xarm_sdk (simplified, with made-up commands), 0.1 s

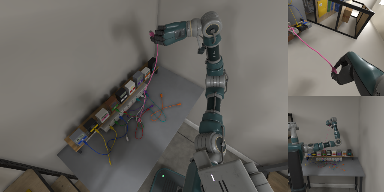R 433 -454 732, 88 -32 -35, 35 94 1, 5, tips 16 34 123, 15 63 125, 7 45 63, -10 43 56, -22 42 51. Base. Camera 255 88 1119, 22 -51 -83, -92 -39 0
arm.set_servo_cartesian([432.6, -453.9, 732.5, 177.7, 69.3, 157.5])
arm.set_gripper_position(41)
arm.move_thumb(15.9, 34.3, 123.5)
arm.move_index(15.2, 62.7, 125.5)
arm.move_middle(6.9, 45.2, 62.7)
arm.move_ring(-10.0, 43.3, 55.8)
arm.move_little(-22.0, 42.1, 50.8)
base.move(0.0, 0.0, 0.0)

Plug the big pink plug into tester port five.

arm.set_servo_cartesian([433.0, -447.1, 734.6, 178.1, 69.4, 158.0])
arm.set_gripper_position(0)
arm.move_thumb(16.0, 42.4, 121.5)
arm.move_index(16.7, 53.4, 123.2)
arm.move_middle(6.8, 45.2, 62.7)
arm.move_ring(-10.2, 43.1, 55.6)
arm.move_little(-21.6, 42.1, 50.8)
base.move(0.2, -0.6, 0.0)
